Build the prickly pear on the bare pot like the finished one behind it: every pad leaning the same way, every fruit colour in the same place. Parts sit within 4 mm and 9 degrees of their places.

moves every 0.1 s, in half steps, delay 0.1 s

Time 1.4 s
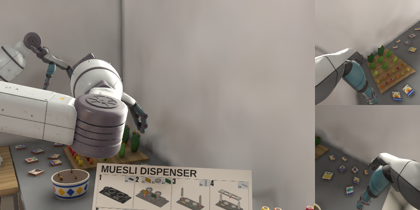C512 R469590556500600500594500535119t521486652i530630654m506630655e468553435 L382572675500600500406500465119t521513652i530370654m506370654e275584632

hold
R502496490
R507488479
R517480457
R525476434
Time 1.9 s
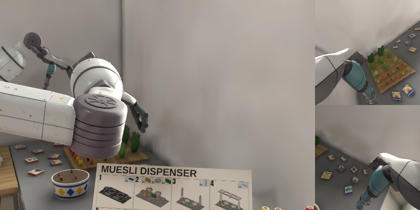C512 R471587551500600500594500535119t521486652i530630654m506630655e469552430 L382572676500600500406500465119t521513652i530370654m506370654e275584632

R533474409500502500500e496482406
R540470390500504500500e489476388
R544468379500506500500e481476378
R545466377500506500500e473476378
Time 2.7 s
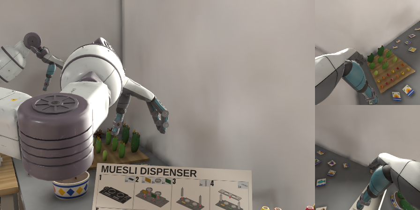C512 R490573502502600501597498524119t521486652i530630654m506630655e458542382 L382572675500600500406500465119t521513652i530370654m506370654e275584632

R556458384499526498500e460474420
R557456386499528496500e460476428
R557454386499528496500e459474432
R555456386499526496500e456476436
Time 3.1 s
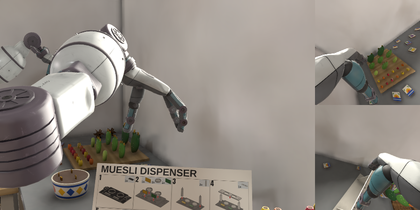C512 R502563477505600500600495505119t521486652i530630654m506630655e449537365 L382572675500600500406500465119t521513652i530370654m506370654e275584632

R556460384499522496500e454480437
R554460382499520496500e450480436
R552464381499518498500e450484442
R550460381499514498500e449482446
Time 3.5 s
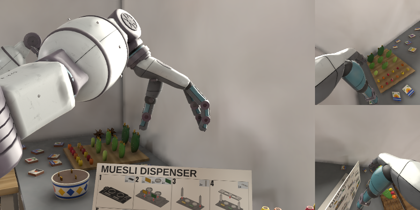C512 R513555451507600500599493489119t521486652i530630654m506630655e438533352 L382572675500600500406500465119t521513652i530370654m506370654e275584632

R551466379499512498500e450486451
R551468379499512498500e450486453
R551466379499512496500
R549466378499510496500
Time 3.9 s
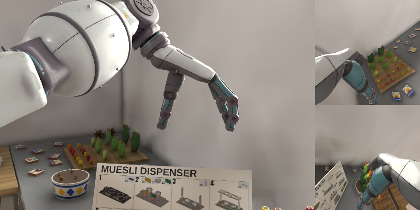C512 R524547425508600499598492481119t521486652i530630654m506630655e427529342 L382572675500600500406500465119t521513652i530370654m506370654e275584632

R549472378499510498500
R548470380499510498500
R544474391499508498500
R536480404499506498500
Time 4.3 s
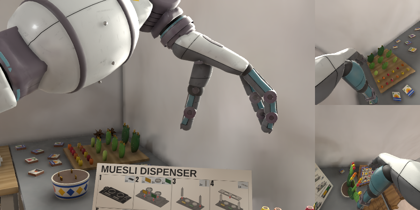C512 R534541399509600498596491474119t521486652i530630654m506630655e420528337 L382572675500600500406500465119t521513652i530370654m506370654e275584632

R529486427
R521492450500502500500
R512496470500502500500
R505498489499502498500
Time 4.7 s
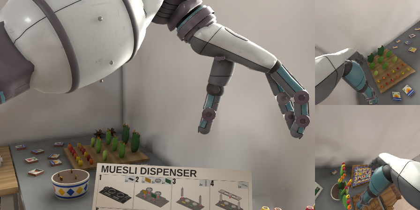C512 R538539387509600498596491472119t521486652i530630654m506630655e418528335 L382572675500600500406500465119t521513652i530370654m506370654e275584632

hold
hold
hold
hold
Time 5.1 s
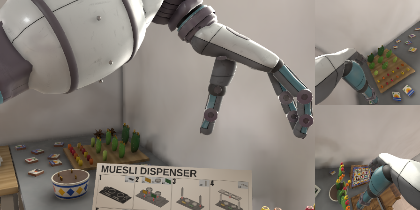C512 R539539387510599497595490472119t521486652i530630654m506630655e418528335 L382572675500600500406500465119t521514652i530371654m506370654e275584632

hold
Li501500500
Li502500500m501500500
Li503500500m502500500
Lm503500500
Li502499500
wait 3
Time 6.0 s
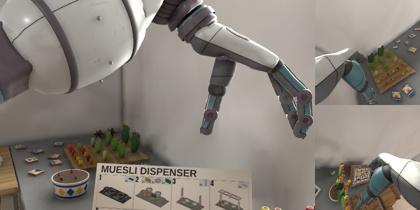C512 R539539387510599497595490472119t521486652i530630654m506630655e418528335 L382572675500600500406500465119t521514652i534370653m509370654e275584632

R500496500 L500498500
R500482500e501494502 L500484500e500488500
R498460500500500498500e503486505 L500464500500500498500e500472500
R496442499e504482507 L500444500501500496500e500458500
R496438499500500498500e509484513 L498440500e500452502
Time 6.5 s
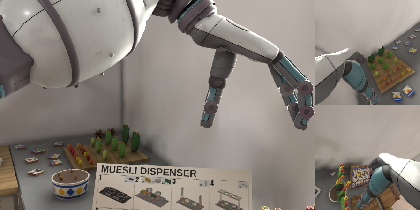C512 R538532387511599497595489472119t521486652i530630654m506630655e419525336 L382566675501600500406501465119t521514652i534370653m509370654e275579633

R498448500e505482512 L498448500e498452500
R499458498e503480513 L500458500500500500500e497456497
R500462500e504482516 L500462500e495458495
R501468502e505488520 L500466500e495456497
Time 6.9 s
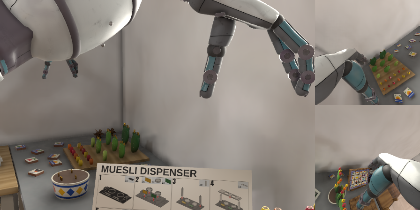C512 R538520386512599498595488472119t521486652i530630654m506630655e420521339 L382555675502600500406502465119t521514652i534370653m509370654e275568633

R503486503500500502500e504496524 L500480500500500502500e493460494
R508510502499500504500e506510524 L500502500499500504500e491474494
R508516502497500503500e508516518 L502510500
R503518503 L502512500500500502500
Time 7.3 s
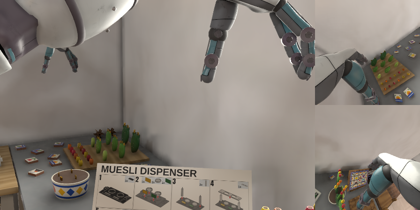C512 R538518386510599498595490472119t521486652i530630654m506630655e421522344 L382552675500600500406500465119t521514652i534370653m509370654e273562631

hold
hold
L500508502500496500500i500501500m500501500
R498496500 L500524506500490500500t500496501i500504501m500504500
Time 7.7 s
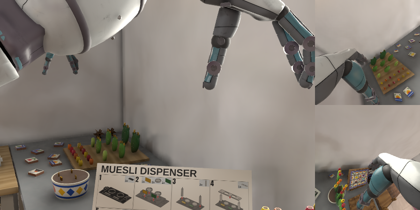C512 R539519387510599497596490472119t521486652i530630654m506630655e421523344 L382553675500600500406500465119t521514652i534370654m509370654e273563632

L503546511500484500500t500493501i500507501m500508500
L507568514500478500500t500490501i500510501m500510500
L508594518500470500500t500490500i500511500m500511500
L507612520502464499500t500489500i500510500m500511500
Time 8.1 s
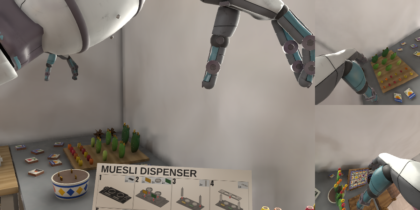C512 R539519387510599497596490472119t521486652i530630654m506630655e421523344 L383565678499600499412499452105t522505653i534380655m509379654e272570627

L509622523502460499500t500489500i500510500m500511500
L509626523502456500500t500489500i500510500m500511500
L508628525502452500500t500489500i500511500m500511500
L508624525502452499500t500489500i500511500m500511500
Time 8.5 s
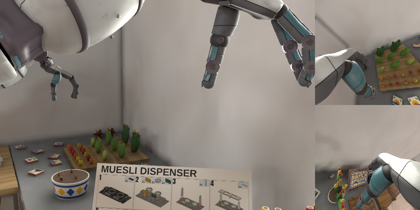C512 R539519387510599497595490472119t521486652i530630654m506630655e421523344 L384591683500600499431499428079t522492653i533393655m509393654e273583617

L507608520502456499500t500489500i500511500m500511500
L504590516504462501500t500490500i500511500m500511500
L503566511504474501500t500491500i500511500m500511500
L502546507502484500500t500491500i500511500m500510500
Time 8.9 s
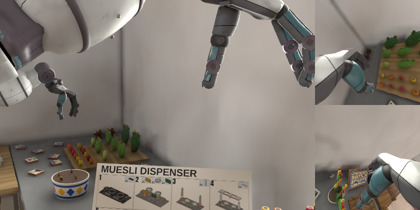C512 R539519387510599497595490472119t521486652i530630654m506630655e421523344 L385613687500600500456500410052t522479653i533406655m509406654e278592610

L501522504t500491500i500505500m500505500
Lt500501500m500501500
Lt500494499i500505499m500505499
Lt500501500i500502500m500502500
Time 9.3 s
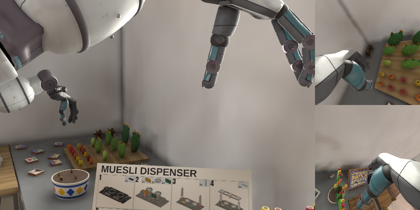C512 R539519387510599497596490472119t521486652i530630654m506630655e421523344 L386617688500600500460500408039t522473653i533414655m509413655e279593609

Lt500499500i500501500m501500500
Lt500491498i500504499m500504499
L502500500t500499500i500499500m500499500
L500508500t500498500i500501500m500501500
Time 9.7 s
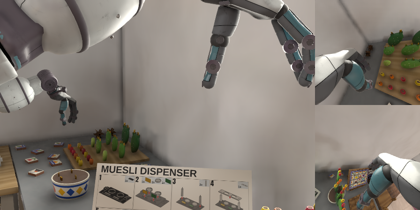C512 R539519387510599497596490472119t521486652i530630654m506630655e421523344 L386617688500600500460500408029t522467652i533418654m509417654e279593609

L500520500t500503501i500497501m500498501
L500544498
L500566498
L501584496
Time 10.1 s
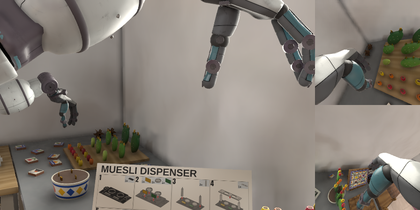C512 R539519387510599497595490472119t521486652i530630654m506630655e421523344 L386624687500600500460500408033t521469653i533416655m509416655e279596606

L503586497502500500500
L501570496
L500544500
L500522498
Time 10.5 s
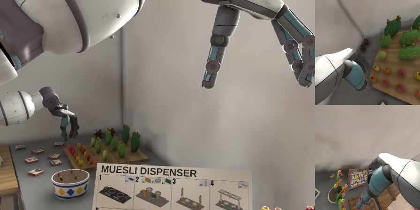C512 R539519387510599497596490472119t521486652i530630654m506630655e421523344 L386640687500600500460500408033t522469653i533415655m509415655e279600601

L500510498
L500504500
hold
hold
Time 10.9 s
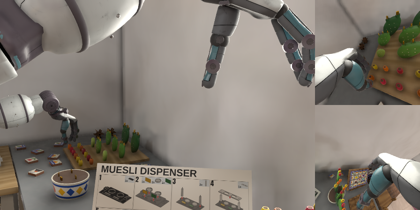C512 R539519387510599497595490472119t521486652i530630654m506630655e421523344 L386642687500600501460501408033t522469653i533415655m509415655e279600601

hold
hold
L500512500500500502500t500497501i500505500m500504500
L500524500t500495501i500506500m500505500
L500528500t500495500i500506500m500505500
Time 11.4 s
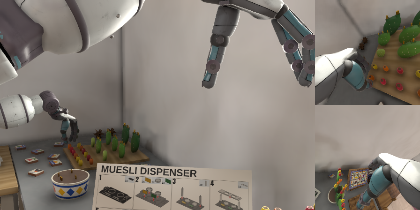C512 R539519387510599497595490472119t521486652i530630654m506630655e421523344 L386644687499600500460500408030t522468653i534418655m509417655e280601600

L500524500t500494500i500507500m500505500
L498518500t500494500i500506500m500505500
L500512500t500495500i500507500m500506500
L500506500t500494500i500507500m500506500
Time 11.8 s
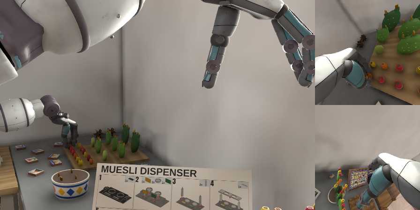C512 R539519387510599497596490472119t521486652i530630654m506630655e421523344 L386649687499600500460500408016t522461654i534426655m509424655e280601599

Lt500499500i500505500m500506500
Li500501499m500506499
Lm500506500
Lt500494499i499505499m500501500
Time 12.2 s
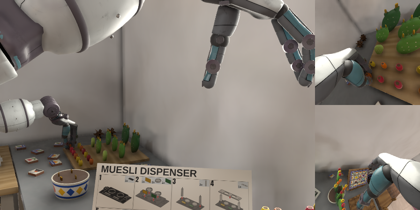C512 R539519387510599497595490472119t521486652i530630654m506630655e421523344 L386649687499600501460500408011t521460654i534428655m509430655e280602599

Lt500490498i499507499m500500499
L500498500t500492498
L500486500
L502470500t502494498m500502499
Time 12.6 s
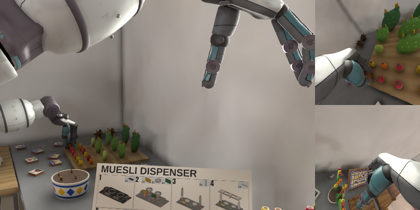C512 R539519387510599497595490472119t521486652i530630654m506630655e421523344 L386649687499600500460500408008t520458654i534429656m509430654e280601599

L513456507500506500500
L527448517500514500500
L552442531500526500500
L576442542500536500500
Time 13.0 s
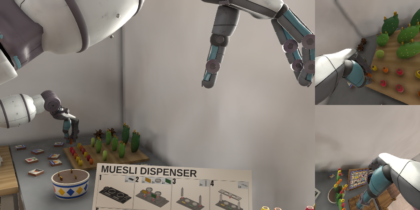C512 R539519387510599497595490472119t521486652i530630654m506630655e421523344 L390639689499600501453500411008t520459654i534430656m509430654e283597606

L595446548500544502500t503493498
L607452551500548500500t503492498
L610458548500548498500
L607464541500546498500i499506498
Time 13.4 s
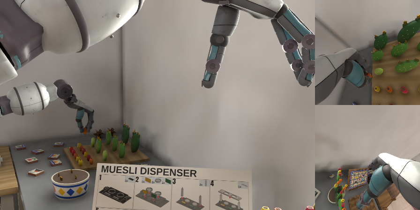C512 R539519387510599497595490472119t521486652i530630654m506630655e421523344 L411629699498600501427499431008t521459653i534430656m509430654e301584621

L595470532502540499500
L580478526502534499500
L555492518500524498500
L533500510500514498500
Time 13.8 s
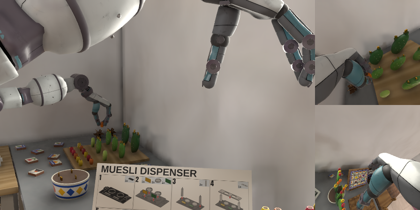C512 R539519387510599497596490472119t521486652i530630654m506630655e421523344 L430623706498600502411499454008t521459653i535430656m509430654e320576626

L516504504500506498500
L508502502500502498500
hold
hold
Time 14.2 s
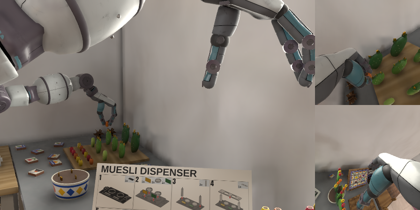C512 R539519387510599497595490472119t521486652i530630654m506630655e421523344 L433624707499600502409500458008t521459653i535430656m509430654e322575626

hold
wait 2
L500506502502502500500
L501512504
L501514502
